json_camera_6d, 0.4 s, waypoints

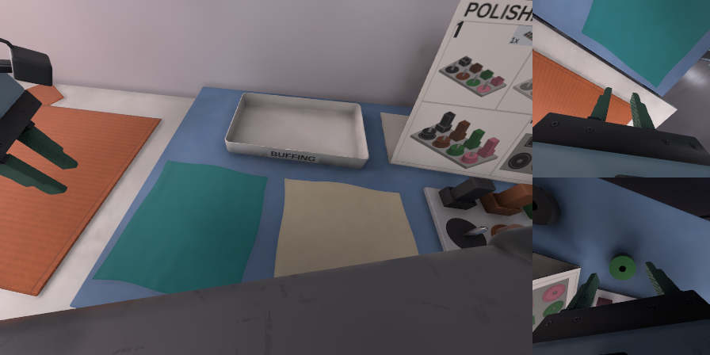R 725 83 318, 0 54 84, 35 79 -50, 82. L -299 -5 272, 0 55 84, 18 82 -54, 34. Base. Camera 364, 0 -55 -84
{"right": {"position": [0.725, 0.083, 0.318], "rotation": [0.936, -0.296, 0.191, 0.352, 0.788, -0.505], "gripper": 0.082}, "left": {"position": [-0.299, -0.005, 0.272], "rotation": [0.983, -0.150, 0.102, 0.181, 0.823, -0.538], "gripper": 0.034}, "base": [0.000, 0.000, 0.000]}

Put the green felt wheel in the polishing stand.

{"right": {"position": [0.725, 0.106, 0.349], "rotation": [0.936, -0.297, 0.191, 0.353, 0.787, -0.505], "gripper": 0.037}, "left": {"position": [-0.298, -0.006, 0.271], "rotation": [0.983, -0.150, 0.102, 0.181, 0.823, -0.538], "gripper": 0.034}, "base": [-0.001, 0.000, 0.000]}
